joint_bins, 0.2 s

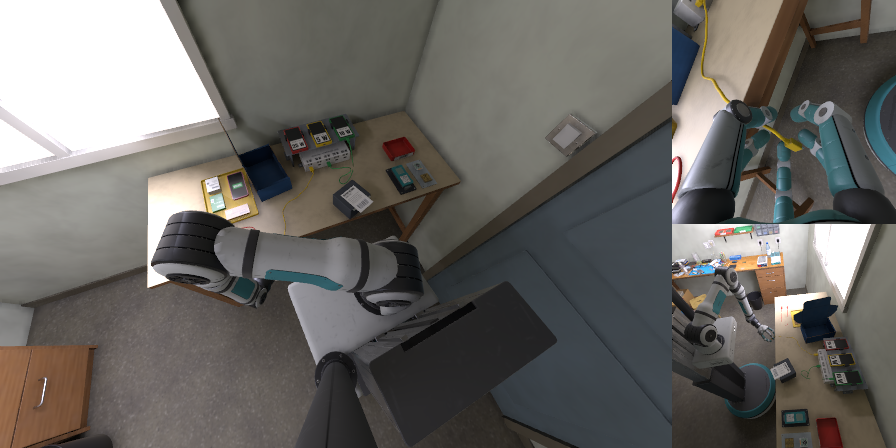R joints -63 63 116 -73 54 4, 380 200 806, 58 -56 -59, -36 47 -80, 38, tips 0 -27 147, 25 -8 147, 16 22 147, -16 22 147, -26 -7 147. Torso joints 766. Base. Camera -2 162 1692, 42 -21 -89, -44 -90 0

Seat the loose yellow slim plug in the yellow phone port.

126 131 132 113 131 153 66 128 128 128 128 128 128 128 128 128 128 128 128 128 127 127 128 128 128 128
